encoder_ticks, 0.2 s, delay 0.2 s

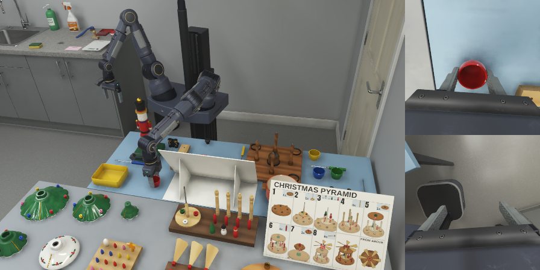R joints 10 1 -23 128 -24 43 -17, 271 -379 891, 0 0 -100, 0 -100 0, 110. L joints 11 75 26 37 -48 74 116, 677 226 777, 0 0 -100, -97 -25 0, 55. Torso joints 476. Base. Camera 1588 1106 1902, -69 -44 -58, -50 86 -6
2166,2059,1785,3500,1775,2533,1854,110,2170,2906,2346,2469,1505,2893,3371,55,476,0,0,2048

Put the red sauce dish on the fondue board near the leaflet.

2167,2061,1784,3501,1776,2530,1853,110,2169,2873,2377,2521,1481,2903,3411,45,477,0,0,2048
